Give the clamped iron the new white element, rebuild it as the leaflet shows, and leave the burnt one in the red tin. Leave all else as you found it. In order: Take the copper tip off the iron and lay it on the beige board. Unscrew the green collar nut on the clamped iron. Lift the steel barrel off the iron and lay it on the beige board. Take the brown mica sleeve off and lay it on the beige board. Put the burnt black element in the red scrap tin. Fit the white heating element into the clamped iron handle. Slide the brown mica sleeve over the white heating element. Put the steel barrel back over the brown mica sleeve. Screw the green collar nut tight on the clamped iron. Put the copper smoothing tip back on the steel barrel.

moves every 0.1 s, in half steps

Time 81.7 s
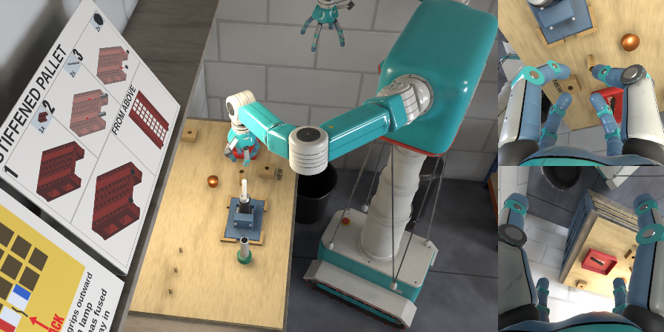C548 R560763625500600500452500412126t500427623i572500623m500572623r428500623e603724681 L494805522501600500406501466036t500525623i525500623m500475623r475500623e534735465

L497572555e471544543
L499570542e479550539
L500558526e488538526
L501544510
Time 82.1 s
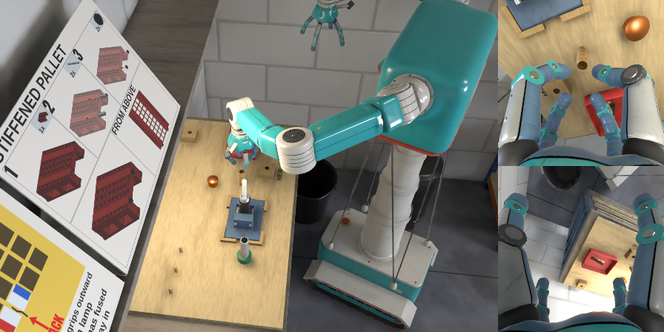C548 R560763625500600500452500412126t500427623i572500623m500572623r428500623e603724681 L493821532501600501406501466036t500525623i525500623m500475623r475500623e529745474

L502520501
L502502501
hold
hold
